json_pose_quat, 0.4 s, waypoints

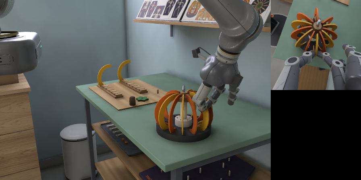R 636 -64 116, -7 44 -90, 91 39 12, 0, tips 0 -12 175, 30 95 177, 0 10 178, -30 95 177. Base. Camera 232 -800 414, 23 93 -29, 97 -25 -3
{"arm": {"position": [0.636, -0.064, 0.116], "rotation": [0.151, -0.526, -0.820, -0.170], "gripper": 0.000, "thumb": [0.000, -0.012, 0.175], "index": [0.030, 0.095, 0.177], "middle": [0.000, 0.010, 0.178], "ring": [-0.030, 0.095, 0.177]}, "base": [0.000, 0.000, 0.000]}

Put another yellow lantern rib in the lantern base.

{"arm": {"position": [0.634, -0.059, 0.112], "rotation": [0.128, -0.528, -0.826, -0.153], "thumb": [0.000, -0.005, 0.173], "middle": [0.000, 0.000, 0.174]}}
